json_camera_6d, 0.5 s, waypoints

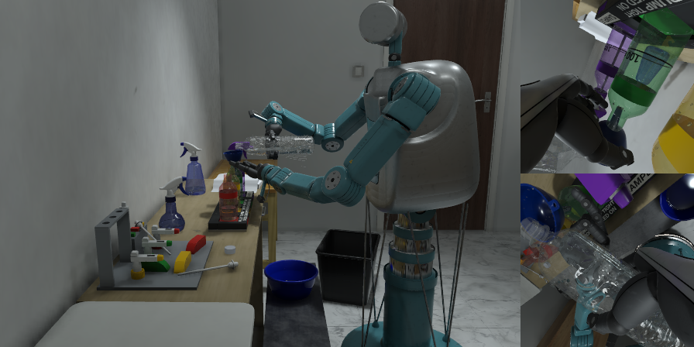R 44 -94 1613, 6 21 -98, 1 98 21, 41, tips 15 16 123, 21 76 125, 4 67 129. L -86 -36 1627, -92 -37 16, -18 4 -98, 51, tips 15 -2 124, 15 -91 125, 6 -44 74. Base. Camera 1225, -2 -98 -21
{"right": {"position": [0.044, -0.094, 1.613], "rotation": [-0.998, 0.020, -0.054, 0.008, 0.977, 0.211], "gripper": 0.041, "thumb": [0.015, 0.016, 0.123], "index": [0.021, 0.076, 0.125], "middle": [0.004, 0.067, 0.129]}, "left": {"position": [-0.086, -0.036, 1.627], "rotation": [-0.354, 0.930, 0.102, -0.185, 0.038, -0.982], "gripper": 0.051, "thumb": [0.015, -0.002, 0.124], "index": [0.015, -0.091, 0.125], "middle": [0.006, -0.044, 0.074]}, "base": [0.000, 0.000, 0.000]}

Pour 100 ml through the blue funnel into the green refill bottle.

{"right": {"position": [0.043, -0.096, 1.612], "rotation": [-0.998, 0.040, -0.050, 0.028, 0.977, 0.212], "gripper": 0.026, "thumb": [0.017, 0.040, 0.119], "index": [0.020, 0.066, 0.124], "middle": [0.005, 0.047, 0.121]}, "left": {"position": [-0.086, -0.036, 1.627], "rotation": [-0.354, 0.930, 0.102, -0.185, 0.038, -0.982], "gripper": 0.051, "thumb": [0.016, -0.002, 0.124], "index": [0.015, -0.091, 0.125], "middle": [0.006, -0.044, 0.074]}, "base": [0.000, 0.000, 0.000]}
